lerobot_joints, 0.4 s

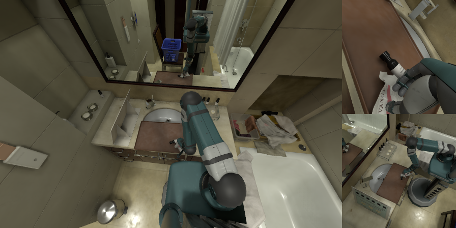R joints -25 73 131 -58 -7, 352 146 808, -1 -9 -100, 86 51 -5, 22, tips 15 28 125, 21 65 125, 4 65 125. Torso joints 813. Base. Head 8 55. Camera 12 183 1754, 57 8 -82, 14 -99 0
{"j1.pos": -24.7, "j2.pos": 72.8, "j3.pos": 131.4, "j4.pos": -58.4, "j5.pos": -7.2, "grip.pos": 23, "thumb_x.pos": 15.1, "thumb_y.pos": 28.4, "thumb_z.pos": 124.8, "index_x.pos": 20.7, "index_y.pos": 65.4, "index_z.pos": 125.5, "middle_x.pos": 4.1, "middle_y.pos": 65.4, "middle_z.pos": 125.1, "t1.pos": 813.4, "forward.pos": 0.0, "left.pos": 0.0, "turn_left.pos": 0.0, "pan.pos": 8.0, "tilt.pos": 54.9}

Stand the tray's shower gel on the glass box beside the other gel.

{"j1.pos": -24.4, "j2.pos": 73.8, "j3.pos": 130.7, "j4.pos": -58.7, "j5.pos": -7.2, "grip.pos": 23, "thumb_x.pos": 15.2, "thumb_y.pos": 28.2, "thumb_z.pos": 124.8, "index_x.pos": 20.7, "index_y.pos": 65.6, "index_z.pos": 125.5, "middle_x.pos": 4.1, "middle_y.pos": 65.4, "middle_z.pos": 125.1, "t1.pos": 813.4, "forward.pos": 0.0, "left.pos": 0.0, "turn_left.pos": 0.0, "pan.pos": 8.0, "tilt.pos": 54.8}
